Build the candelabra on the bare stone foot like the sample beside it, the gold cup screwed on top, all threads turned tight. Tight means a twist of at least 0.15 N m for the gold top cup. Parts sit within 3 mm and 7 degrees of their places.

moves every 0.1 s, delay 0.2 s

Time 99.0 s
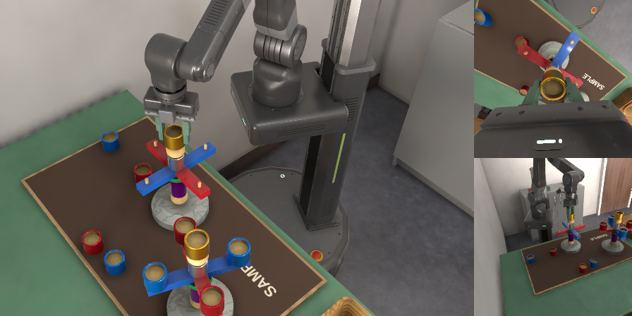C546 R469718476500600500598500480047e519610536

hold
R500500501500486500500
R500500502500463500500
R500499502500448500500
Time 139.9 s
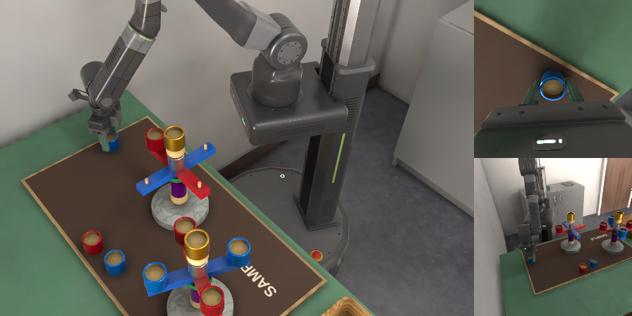C546 R414779532500600500527500596047e461640535

R504453499
R507448497500499500500
R511447494500498500500
R516449491
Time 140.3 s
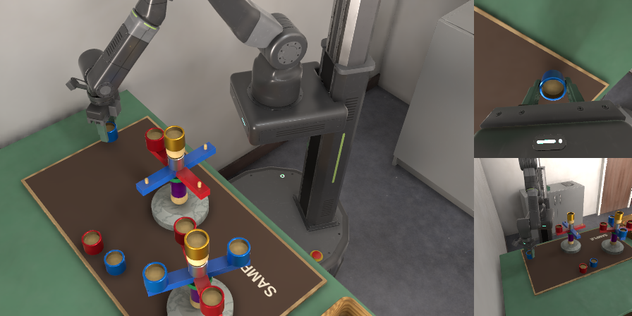C546 R415766532500600500527500596047e469632538

R523452487500498500500
R528455484500497500500
R533460481500496499500
R538466479500496499500
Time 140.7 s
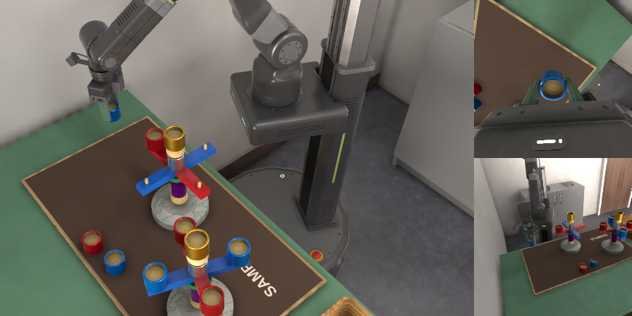C546 R422744528499600500524500597047e486619542

R541473476500496500500
R544478475499496500500
R545482474499495499500
R546485473500495499500
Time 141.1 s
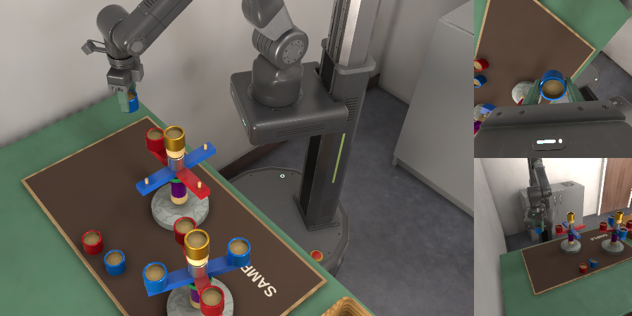C546 R438729518499600500519500598047e504611545

R547488472500495499500
R547490472499495500500
R547494472499495500500
R547500472500495499500
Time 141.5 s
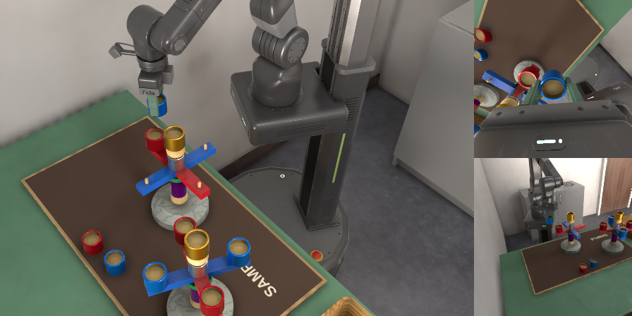C546 R458722506500600500511500599047e518607549

R545510473500495499500
R539520477499496499500
R526526485499498499500
R512526493
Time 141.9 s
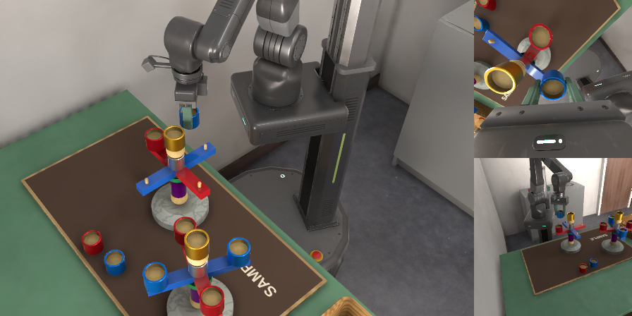C546 R478722494499600501503499600047e526606549

R503517497500499500500
hold
R500500501
hold
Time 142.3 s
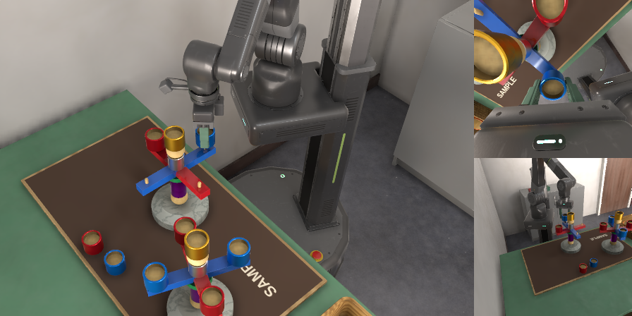C546 R486732490500600500501500600047e525607542

hold
R500501501
R500503501
R500505501
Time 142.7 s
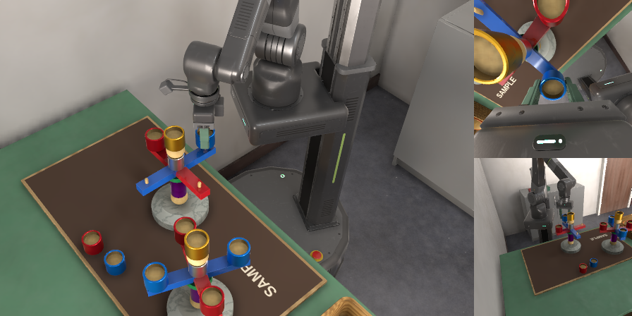C546 R486732490500600500501500600047e525607542

R500505501
R500504501
R500504501
R500504501
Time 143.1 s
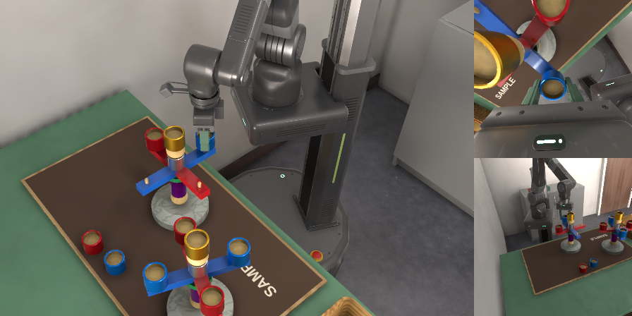C546 R486734490500600500501500600047e524608541

R500504501
R500504501
R500504501
hold
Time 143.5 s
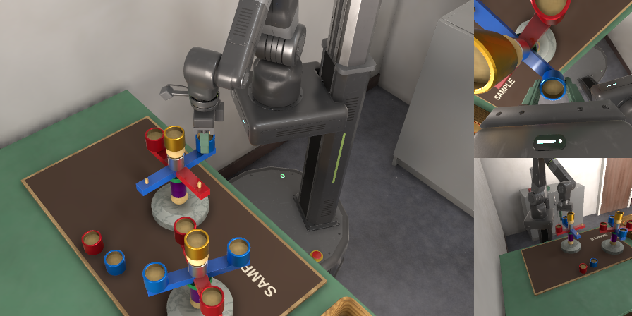C546 R486736490500600500501500600047e523608539

hold
hold
R501500501499500500513
hold
hold
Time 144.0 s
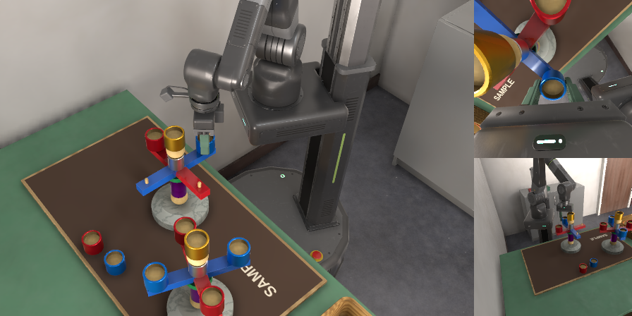C546 R486737490500600500501500600047e523609538

hold
hold
hold
R499484501
R499468501
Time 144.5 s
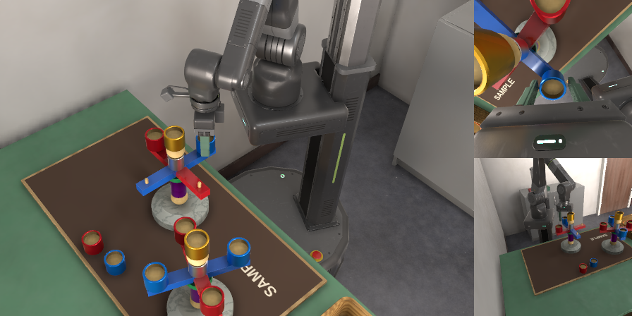C546 R486737490500600499501501600060e523608538

R500456502
R500450501
R497448497
R492452492501500500505
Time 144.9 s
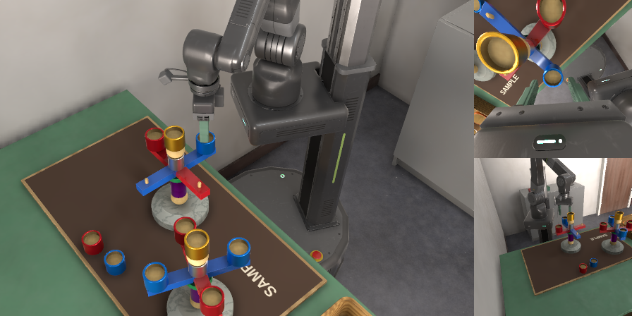C546 R486722490500600499501501600060e527606548

R482465480
R472480469
R467495462
R466505461
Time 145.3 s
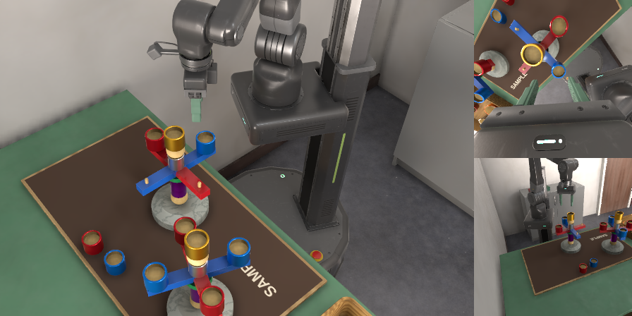C546 R480704484500600500501500600061e529605554

R465508461
R465508461
R466509462
R467510463
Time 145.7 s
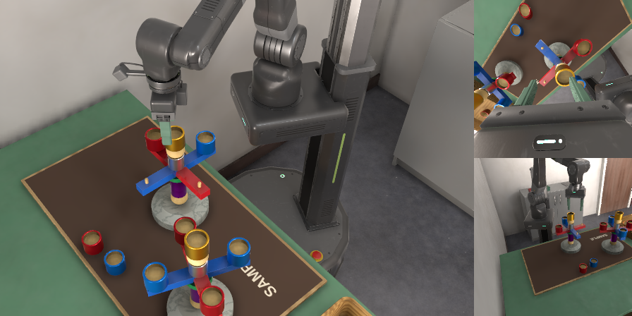C546 R465705466500600500501500600065e519610535

R467513463
R468517464
R470523466
R472528469
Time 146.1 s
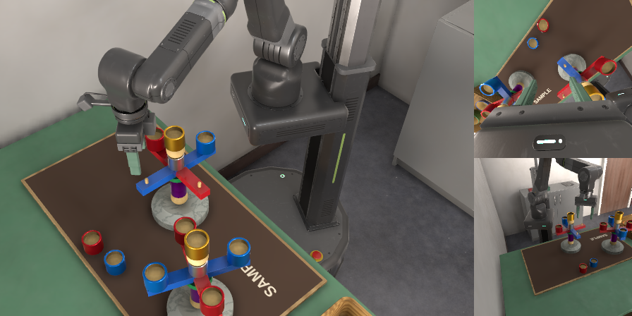C546 R450711449500600501501499600065e508620518

R476534473
R480539477
R484544482
R488548487
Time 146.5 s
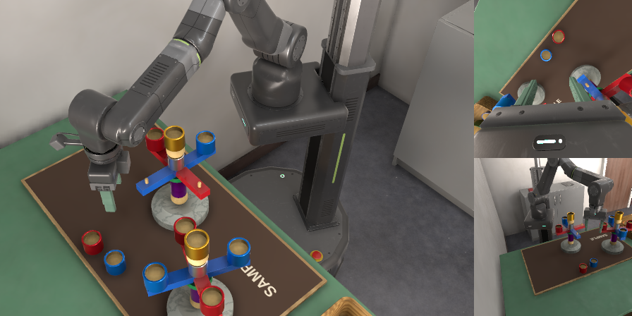C546 R438725435500600501501499600065e497634503

R493550492
R496550495
R499550498
R500549500
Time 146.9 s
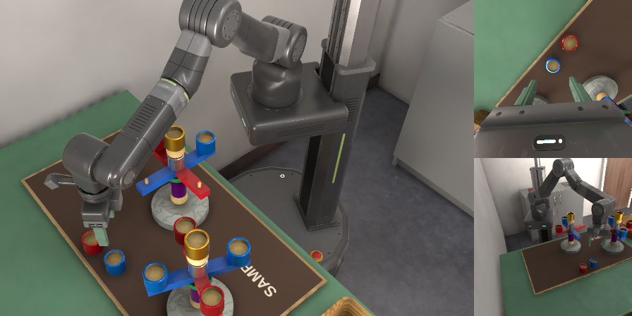C546 R433747430500600500501500600065e490647493

R501540501
R501528502
R501513502
hold
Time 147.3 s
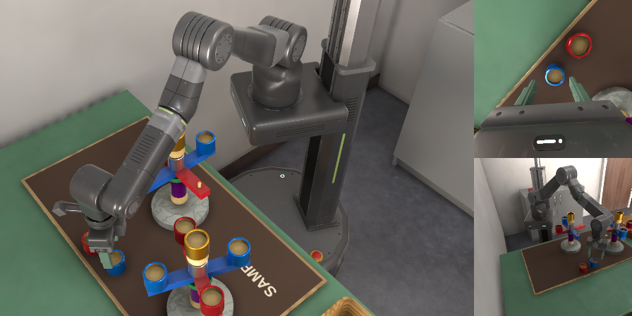C546 R433767429500600500501500600065e487658487

R501499501
hold
R500501501
R501508502
R502517504
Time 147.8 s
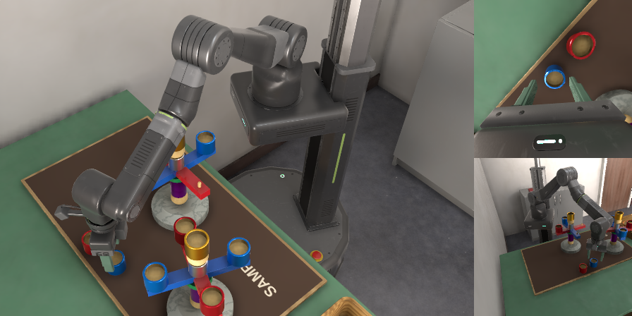C546 R433769429500600500501500600065e486659486

R502521503
R501520502
R501512501
hold
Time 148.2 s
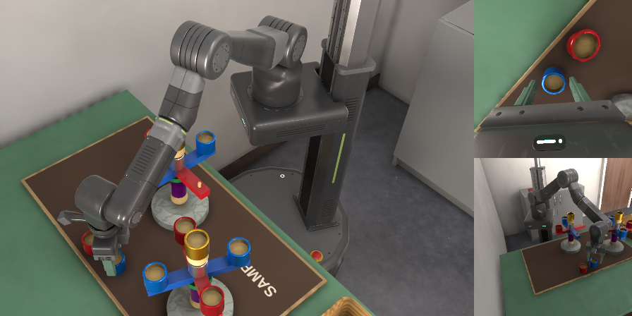C546 R433775430500600500501500600065e485663485

hold
R500499502500501500460
R500499501500501500460
R501499501500500500460
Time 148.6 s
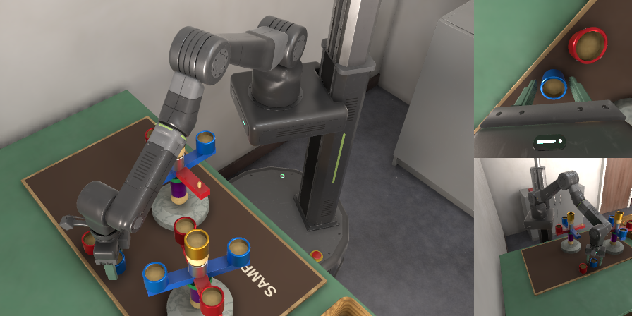C546 R433779430500600500501500600065e485664484

R501499501
R501499501499500500460
R500499501499500500460
R500499501500500500490
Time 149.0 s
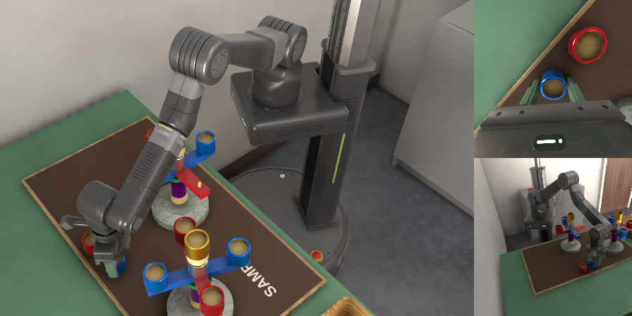C546 R433779430500600500501500600047e485665484

R500499501500500500490
R501499501500500500490
hold
hold
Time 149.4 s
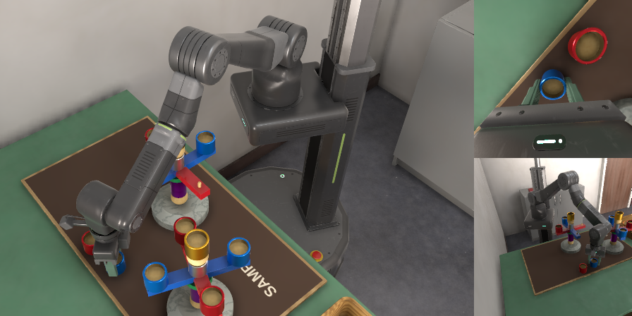C546 R433779430500600500501500600047e485665484

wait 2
R501485501
R501470501
R501457503
R502453505
R505451508
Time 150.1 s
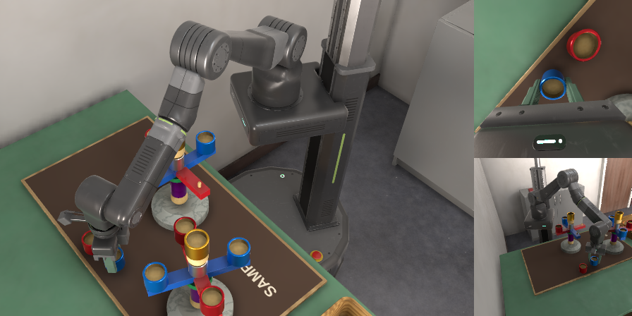C546 R433773430500600500501500600047e486661486

R508452513
R512454519
R515458524
R518463529
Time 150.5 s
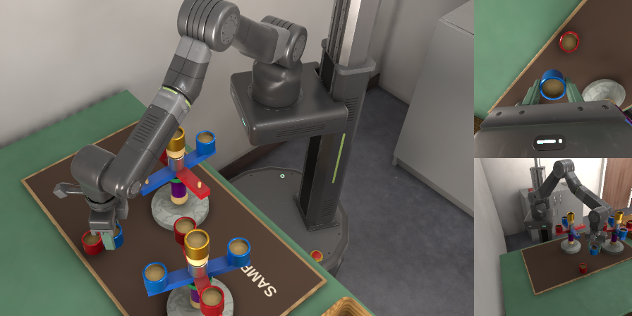C546 R435752433500600500501500600047e490647493

R520466533
R521468534
R521470534
R521480534
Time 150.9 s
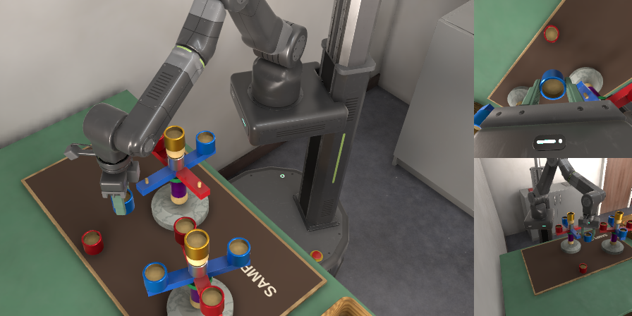C546 R442735445500600500501500600047e498631505

R519491531
R512506519
R505516507
R500513501
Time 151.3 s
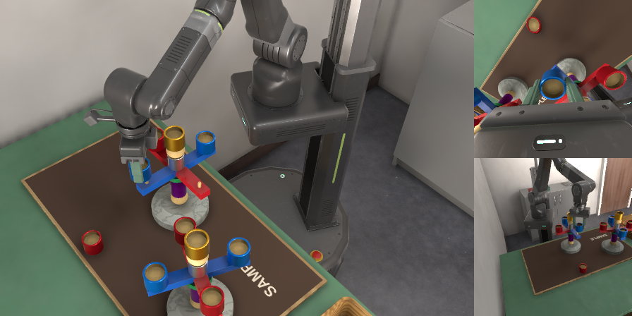C546 R451727459500600500501500600047e505620518

R500504501
hold
hold
hold
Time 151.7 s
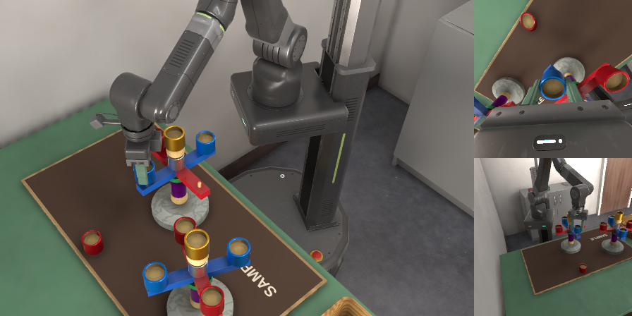C546 R452732461500600500501500600047e505621517

R500501501
R500503502
R501504502
R501504502
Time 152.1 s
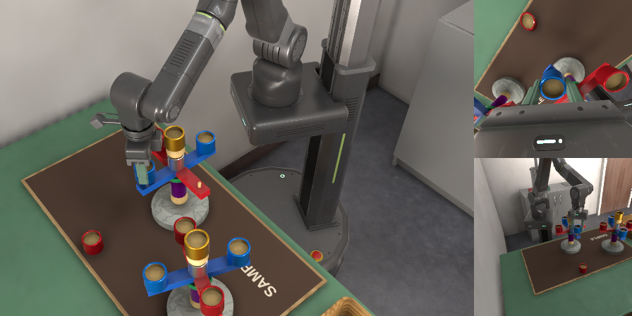C546 R452732461500600500501500600047e505621517

R501504501
R500503501
R500503501
R501504501
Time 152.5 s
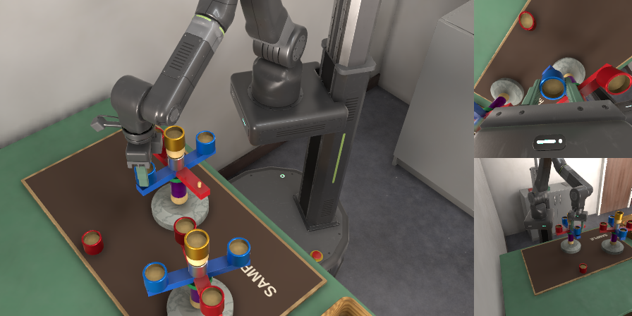C546 R452734461500600500501500600047e504622516

R501504501
R501503501
hold
hold
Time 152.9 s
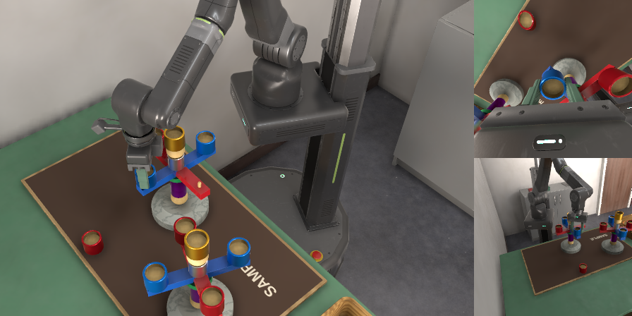C546 R452736461500600500501500600047e504622515

hold
R500500501500500500513
hold
hold
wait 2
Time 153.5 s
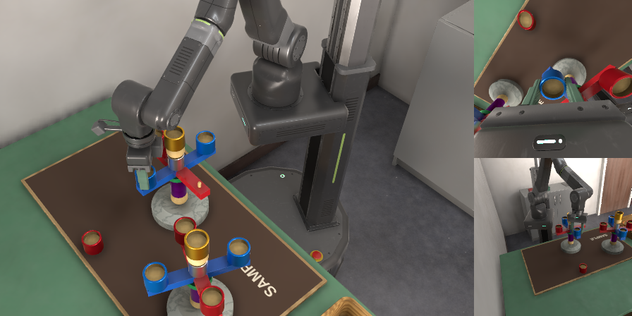C546 R452737461500600500501500600048e504623515

hold
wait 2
R501484501
R499469501
R491463497500502500500
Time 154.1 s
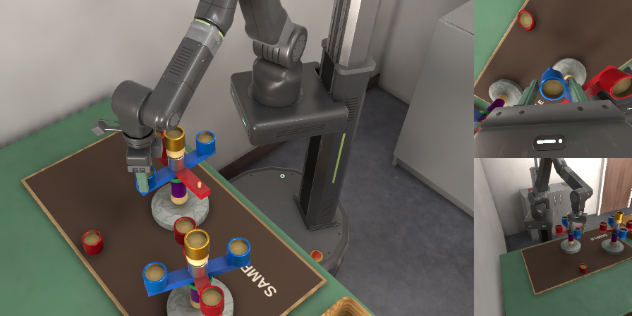C546 R452736461500600500501500600060e503623515

R481467492500504500505
R471489486500506500500
R464513483500508500500
R462528482500508500500
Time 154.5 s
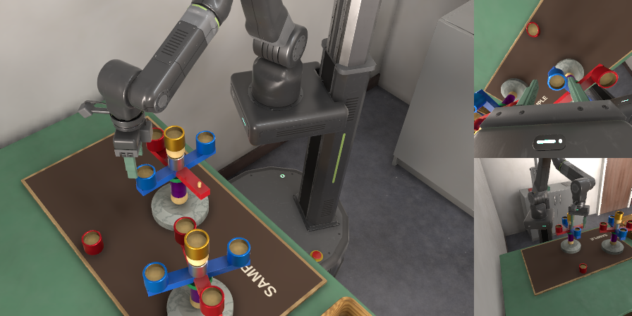C546 R446722458500600500505500600060e504621518

R465533483499507500500
R469535485499507500500
R471537486500507501500
R474541488500506501500
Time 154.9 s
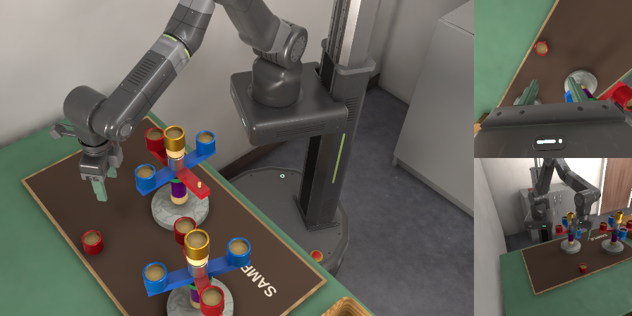C546 R430735450501600500517500599061e492632508

R478544490499504501500
R483545493499503501500
R489544495499503500500
R494537497
